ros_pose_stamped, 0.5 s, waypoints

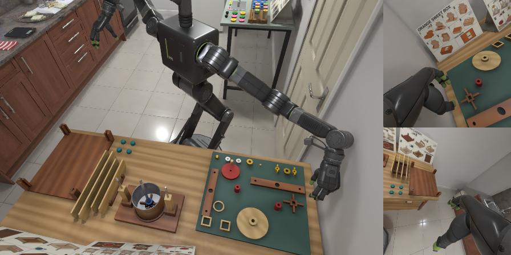R 271 -317 437, 0 0 -100, 100 0 0, 96, tips 15 -12 123, 21 106 124, 4 106 125, -13 107 122, -28 104 102. L 72 828 171, 7 -10 -99, -82 -57 0, 42, tips 15 -18 125, 24 -75 126, 6 -75 125, -10 -40 66, -21 -39 59. Base. Camera 696 861 1042, -42 -52 -74, -74 67 -4
right_pose: {position: {x: 0.2709, y: -0.3165, z: 0.4374}, orientation: {x: -0.707, y: -0.707, z: 0.000, w: 0.000}}
right_gripper: {position: 0.0960}
right_thumb: {thumb_x: 0.0149, thumb_y: -0.0120, thumb_z: 0.1231}
right_index: {index_x: 0.0211, index_y: 0.1056, index_z: 0.1242}
right_middle: {middle_x: 0.0040, middle_y: 0.1063, middle_z: 0.1253}
right_ring: {ring_x: -0.0125, ring_y: 0.1067, ring_z: 0.1216}
right_little: {little_x: -0.0282, little_y: 0.1044, little_z: 0.1022}
left_pose: {position: {x: 0.0724, y: 0.8281, z: 0.1707}, orientation: {x: 0.884, y: -0.464, z: 0.054, w: 0.029}}
left_gripper: {position: 0.0417}
left_thumb: {thumb_x: 0.0146, thumb_y: -0.0183, thumb_z: 0.1246}
left_index: {index_x: 0.0238, index_y: -0.0753, index_z: 0.1256}
left_middle: {middle_x: 0.0058, middle_y: -0.0748, middle_z: 0.1249}
left_ring: {ring_x: -0.0098, ring_y: -0.0405, ring_z: 0.0662}
left_little: {little_x: -0.0211, little_y: -0.0394, little_z: 0.0593}
base: {forward: 0.0000, left: 0.0000, turn_left: 0.000}

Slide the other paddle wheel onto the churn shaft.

right_pose: {position: {x: 0.2708, y: -0.3164, z: 0.4374}, orientation: {x: -0.707, y: -0.707, z: 0.000, w: 0.001}}
left_pose: {position: {x: 0.0728, y: 0.8274, z: 0.0633}, orientation: {x: 0.884, y: -0.463, z: 0.055, w: 0.027}}
left_gripper: {position: 0.0419}
left_thumb: {thumb_x: 0.0147, thumb_y: -0.0177, thumb_z: 0.1247}
left_middle: {middle_x: 0.0058, middle_y: -0.0754, middle_z: 0.1249}
left_ring: {ring_x: -0.0098, ring_y: -0.0404, ring_z: 0.0660}
left_little: {little_x: -0.0208, little_y: -0.0394, little_z: 0.0593}
base: {forward: -0.0001, left: 0.0001, turn_left: 0.000}
